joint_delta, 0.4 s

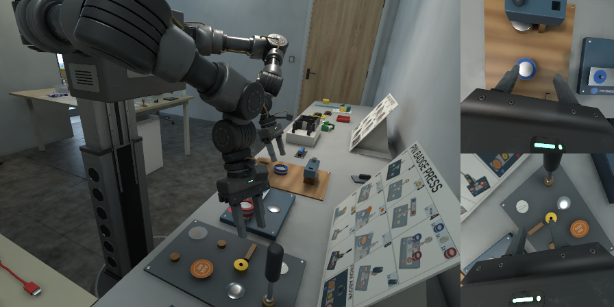R joints 90 20 -118 94 -65 -23 10, 581 -210 95, 32 -15 -93, -43 -90 0, 46. L joints 89 39 -123 116 -47 -38 -31, 508 250 84, 42 -6 -91, -15 -99 0, 69. Torso joints 813. Base. Camera 724 -625 451, -40 83 -38, 89 45 3

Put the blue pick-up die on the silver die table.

R500500500501500500500500 L470541498454568524385500 B500500500
